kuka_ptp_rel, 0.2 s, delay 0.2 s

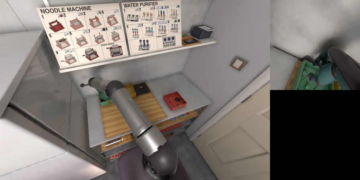R joints -16 77 11 41 -48 36 57, 790 219 937, 1 -2 -100, 99 -15 1, 12, tips 15 28 125, 15 66 126, 6 43 73, -10 41 65, -22 40 58. Torso joints 812. Base. Camera 18 128 1697, 63 -23 -74, -34 -94 0

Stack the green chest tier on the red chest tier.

GRIP(18.1)
SET_thumb({thumb_x 0.0, thumb_y -3.1, thumb_z 0.0})
SET_index({index_x 2.1, index_y -0.3, index_z -0.5})
SET_middle({middle_x 0.1, middle_y 2.9, middle_z 6.4})
SET_ring({ring_x -1.1, ring_y 1.3, ring_z 5.4})
SET_little({little_x -1.3, little_y 0.7, little_z 4.5})
